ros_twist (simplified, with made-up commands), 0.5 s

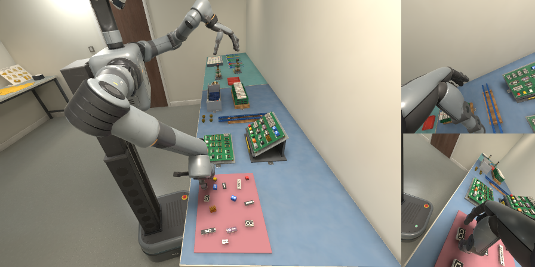R 284 -337 888, 0 0 -100, 39 92 0, 22, tips 17 20 124, 26 73 125, 6 44 75, -13 40 66. L 551 95 1322, 0 0 -100, -100 0 0, 96, tips 17 13 122, 29 -106 123, 6 -107 125, -18 -107 121. Base. Camera 221 -877 1509, 11 82 -56, 97 -22 -12

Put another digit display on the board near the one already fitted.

right_twist: {linear: {x: 0.000, y: -0.001, z: -0.030}, angular: {x: 0.00, y: 0.00, z: 0.00}}
right_gripper: {position: 0.011}
right_thumb: {thumb_x: 0.000, thumb_y: 0.015, thumb_z: 0.000}
right_index: {index_x: 0.000, index_y: -0.019, index_z: 0.000}
right_middle: {middle_x: 0.000, middle_y: 0.000, middle_z: 0.000}
right_ring: {ring_x: 0.000, ring_y: 0.000, ring_z: 0.000}
left_twist: {linear: {x: 0.000, y: 0.000, z: 0.000}, angular: {x: 0.00, y: 0.00, z: 0.00}}
left_gripper: {position: 0.096}
left_thumb: {thumb_x: 0.000, thumb_y: 0.000, thumb_z: 0.000}
left_index: {index_x: 0.000, index_y: 0.000, index_z: 0.000}
left_middle: {middle_x: 0.000, middle_y: 0.000, middle_z: 0.000}
left_ring: {ring_x: 0.000, ring_y: 0.000, ring_z: 0.000}
cmd_vel: {linear: {x: 0.000, y: 0.000}, angular: {z: 0.000}}
